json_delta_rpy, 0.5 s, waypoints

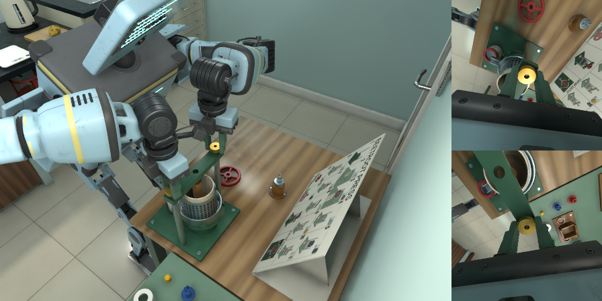R 452 -181 1018, 1 0 -100, 98 -22 1, 29. L 451 -10 1017, 0 -1 -100, 97 26 0, 29. Base. Camera 830 -473 1578, -43 58 -69, 82 58 -3

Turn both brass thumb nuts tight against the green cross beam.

{"right": {"position": {"x": -0.9, "y": 1.2, "z": 0.2}, "rotation": {"roll": 0.0, "pitch": 0.0, "yaw": 3.0}, "grip": 0.37}, "left": {"position": {"x": 0.1, "y": 0.3, "z": -0.7}, "rotation": {"roll": 0.0, "pitch": 0.0, "yaw": 2.9}, "grip": 0.37}}
